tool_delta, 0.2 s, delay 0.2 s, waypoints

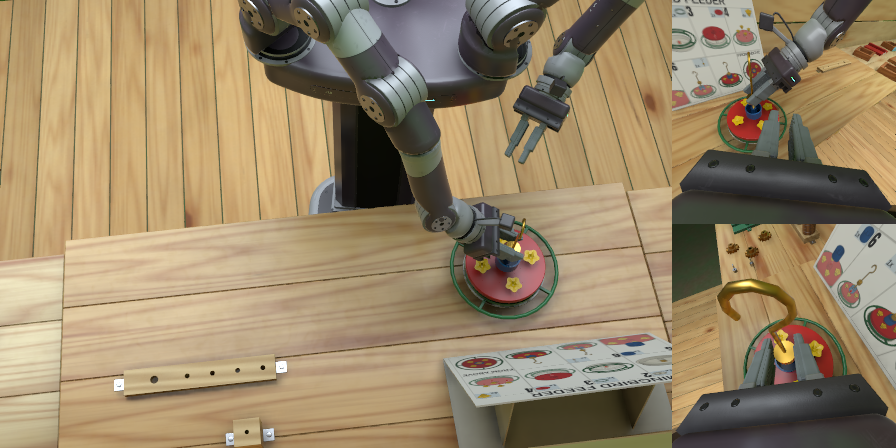R 321 1454 611, 74 67 -4, -7 2 -100, 29. L 324 1362 765, -48 45 -76, -84 1 54, 18. Base. Camera 1589, -2 91 41, 100 2 0

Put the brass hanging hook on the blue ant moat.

R493500507498500499471 L500500500500500500500 B500500500
